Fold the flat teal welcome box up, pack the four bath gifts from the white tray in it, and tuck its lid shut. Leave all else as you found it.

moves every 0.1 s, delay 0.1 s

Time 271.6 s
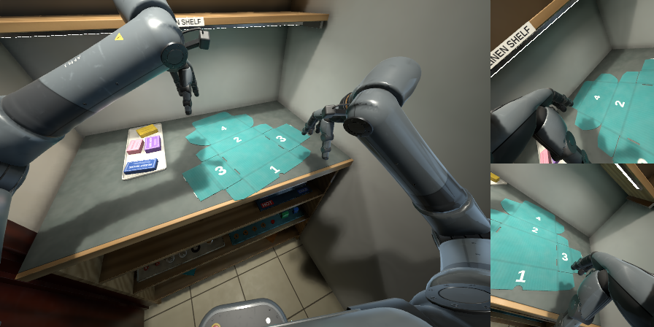C544 R551573349500600500487500599096t517487622i529606624m506607625r482607621e608583279 L459550366500600500513500401096t517513622i529394623m506393625r482393621e398542289

hold
L505503498501502500500
L512508496501504500500
L522514492502507500500
L531519489503509500500
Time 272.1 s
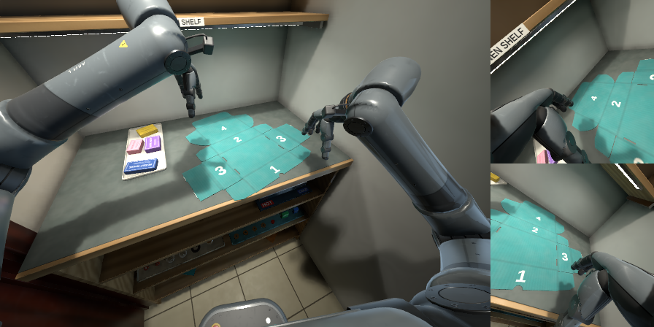C544 R551573349500600500487500599096t517487622i529606624m506607625r482607621e609583279 L464553364500600502507502400096t517513622i529394623m506393625r482393621e399544289

L531519489503509500500
L524515491502508500500
L514510495501505500500
L505504498
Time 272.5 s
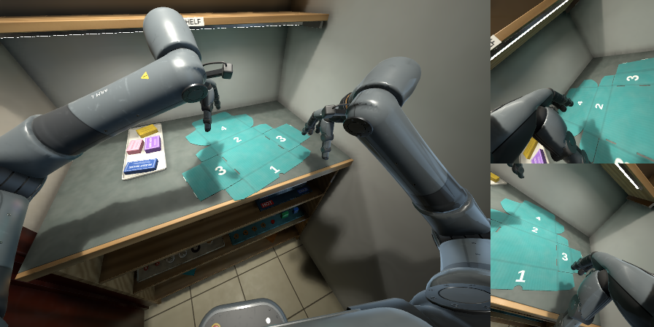C544 R551573349500600500487500599096t517487622i529606624m506607625r482607621e608583279 L474560360500600505496505400096t517513622i529394623m506393625r482393621e400548290

hold
hold
hold
R500498500 L500499500
R500495500e500495500 L500495500e499494499
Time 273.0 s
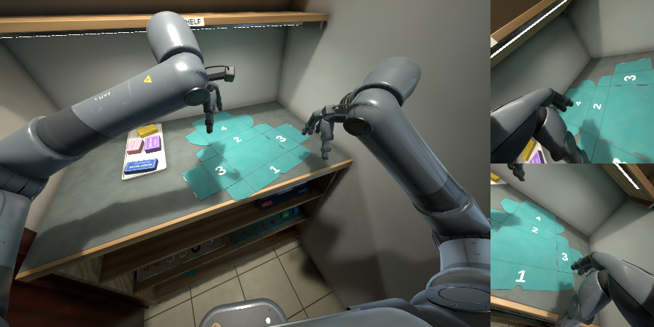C544 R551573349500600500487500599096t517487622i529606624m506607625r482607621e608583279 L474560360501600505496505400096t517513622i529394623m506393625r482393621e400548290

R500490500e500490499 L500490500e499488499
R500485499e500485499 L500485499e499484499
R500482499e500481499 L500482499e499482500
R500478500e500478500 L500478500e500478500
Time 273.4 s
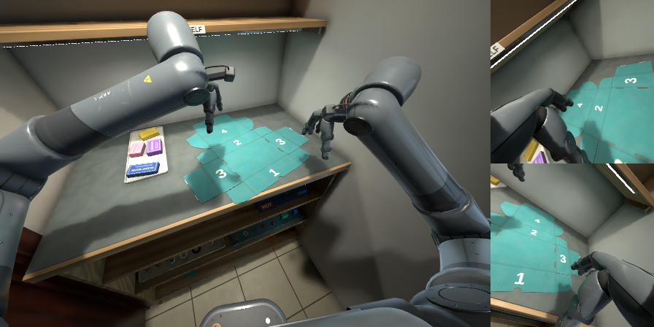C544 R551573349500600500487500599096t517487622i529606624m506607625r482607621e608583279 L474560360501600505496505400096t517513622i529394623m506393625r482393621e400548290

R500474500e500476502 L500474500e501476500
R500473500e500476503 L500473500e501476500
R500476500e500478502 L500476500e500478500
R500479500e500480501 L500479500e500480500
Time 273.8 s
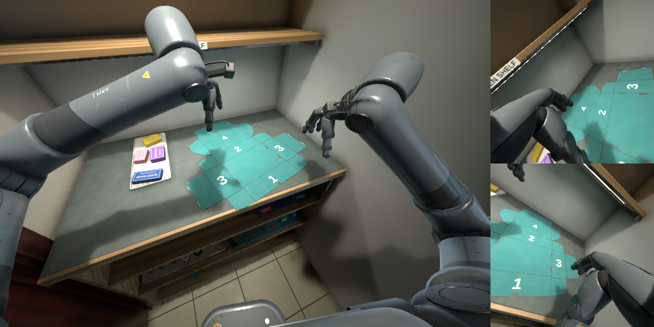C544 R551571349500600501487499599096t517487622i529606624m506607625r482607621e608582280 L475558360501600505496505400096t517513622i529394623m506393625r482393621e400547291

R500481500e500481500 L500481500e500481500
R500482500e500481499 L500481500e500481500
R500480499e500480499 L500480500e500480500
R500478499e500479500 L500478500e500479500
